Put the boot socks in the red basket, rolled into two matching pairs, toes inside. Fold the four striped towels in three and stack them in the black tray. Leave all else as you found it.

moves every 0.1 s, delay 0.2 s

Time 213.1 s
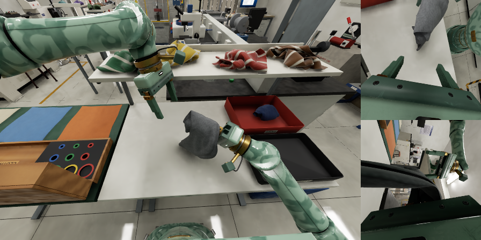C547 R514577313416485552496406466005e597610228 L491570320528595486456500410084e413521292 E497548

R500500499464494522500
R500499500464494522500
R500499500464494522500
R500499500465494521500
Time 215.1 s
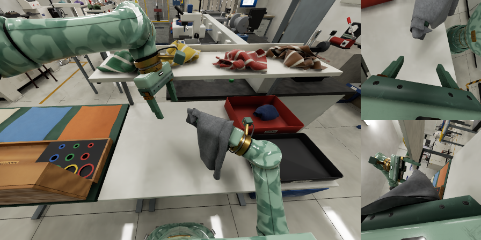C547 R515577313415486551512589544005e563619221 L491570320528595486456500410084e413521292 E497548

hold
hold
hold
hold
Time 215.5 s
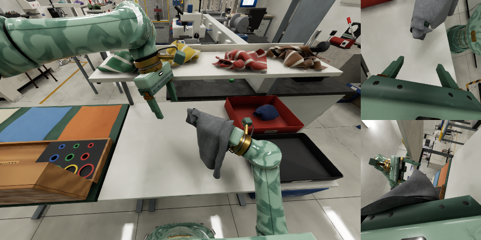C547 R514577313415486551512589544005e563619221 L491570320528595486456500410084e413521292 E497548

hold
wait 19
R500500500515503491500
R500500500530506482500
R500499499537506478500
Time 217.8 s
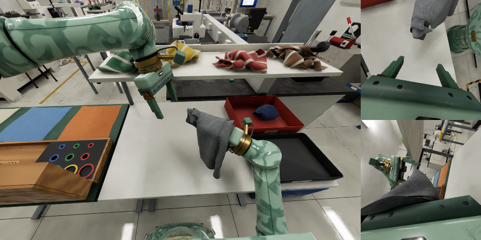C547 R514577313415486551514588546005e563619221 L491570320528595486456500410084e413521292 E497548

R500499499538506477500
R500499500538507477500
R500500500538507477500
R500500499538507477500
